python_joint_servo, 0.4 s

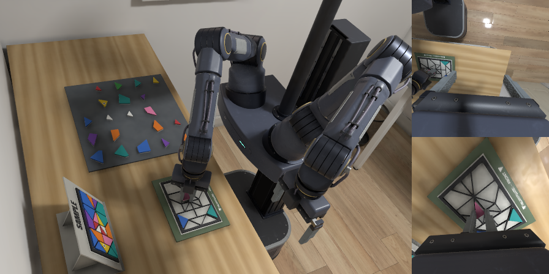R joints -38 74 10 66 -29 58 6, 447 188 36, 0 0 -100, -82 57 0, 19. L joints 10 1 -22 95 -17 74 -28, 330 462 273, 0 0 -100, 0 100 0, 110. Torso joints 535. Base. Camera 825 749 1000, -40 -57 -71, -89 42 16
right.servo_j([-0.665, 1.288, 0.170, 1.144, -0.501, 1.019, 0.097])
right.gripper.move(0.019)
left.servo_j([0.167, 0.011, -0.385, 1.664, -0.305, 1.291, -0.492])
left.gripper.move(0.110)
torso.move(0.535)
base.move(0.000, 0.000, 0.000)

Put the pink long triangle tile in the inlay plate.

right.servo_j([-0.662, 1.296, 0.167, 1.144, -0.503, 1.010, 0.097])
right.gripper.move(0.010)
base.move(0.000, 0.000, 0.001)
